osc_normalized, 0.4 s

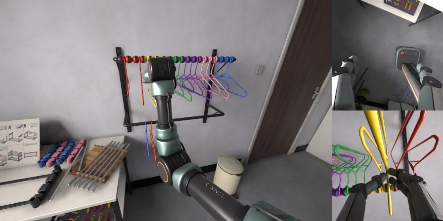R 687 -281 552, 93 -26 -26, 28 96 4, 1, tips 0 -10 145, 12 8 147, -12 9 146. L 350 401 353, 0 0 -100, 0 -100 0, 126, tips 0 75 145, 12 -74 147, -12 -74 147. Base. Head -30 23. Camera 133 -45 642, 80 -46 -39, -50 -87 0

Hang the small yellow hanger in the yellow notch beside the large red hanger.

[0.409, -0.103, 0.300, -0.030, -0.054, -0.023, 1.00, 0.000, 0.000, 0.000, 0.000, 0.000, 0.000, 0.000, 0.000, 0.000, 0.000, 0.000, 0.000, 0.000, 0.000, 0.000, -1.00, 0.000, 0.000, 0.000, 0.000, 0.000, 0.000, 0.000, 0.000, 0.000, 0.000, 0.000, 0.000, 0.000, 0.000]
